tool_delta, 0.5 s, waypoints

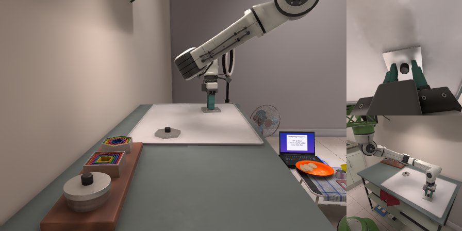R 182 262 1207, 0 100 0, -3 0 100, 35. Base. Camera 289, -1 25 97, 100 3 0

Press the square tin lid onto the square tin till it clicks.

R500500500501500501475 B500500500
